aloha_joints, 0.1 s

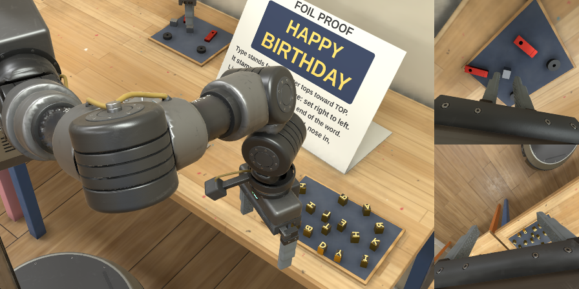R joints -3 120 0 123 -69 23 128, 339 -526 238, 0 0 -100, 0 100 0, 110. L joints 100 30 -124 77 -63 14 -72, 601 328 57, 0 0 -100, -50 -87 0, 26. Torso joints 768. Base. Camera -10 -1035 1055, 32 63 -71, 89 -45 1
[1.744, 0.532, -2.168, 1.351, -1.105, 0.251, -1.261, 0.24, -0.060, 2.099, -0.006, 2.140, -1.208, 0.399, 2.229, 1.00, 0.768, 0.000, 0.000, 0.000]

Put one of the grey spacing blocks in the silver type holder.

[1.741, 0.532, -2.168, 1.352, -1.102, 0.248, -1.260, 0.24, -0.060, 2.100, -0.005, 2.140, -1.208, 0.399, 2.229, 1.00, 0.768, 0.000, 0.000, 0.000]
